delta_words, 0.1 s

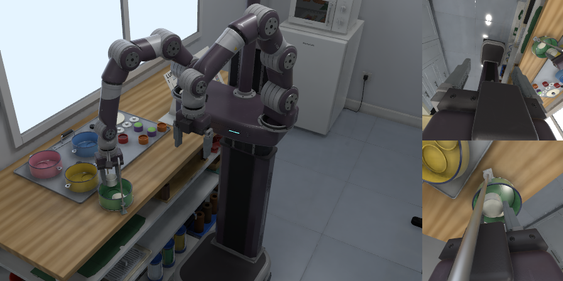R -334 1078 1300, 0 100 -1, 92 0 40, 44. L -26 787 1114, 0 100 0, -86 0 51, 94. Base. Camera 1174, 2 56 83, 100 -4 0

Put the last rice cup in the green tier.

R right 3 down 23 away 6 tipaway 0 close 8 L tipaway 0
